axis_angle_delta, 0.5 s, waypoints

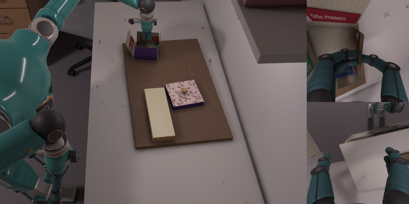R 335 -351 265, 0 0 -100, 0 100 0, 126, tips 0 -75 146, 12 74 147, -12 74 147. L 463 539 78, 1 34 -94, -3 94 34, 0, tips 0 11 128, 12 -4 128, -12 -4 129. Base. Camera 585 -793 1106, -4 66 -75, 99 10 4

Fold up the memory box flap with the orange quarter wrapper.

right position: 0.1 0.0 0.0
left position: 0.0 -2.7 -2.1; rotation: 1.00 0.07 -0.01 10.2; thumb: 0.0 -0.5 -0.1; index: 0.0 0.6 -0.3; middle: 0.0 0.4 -0.2
base: 0.0 0.0 0.0
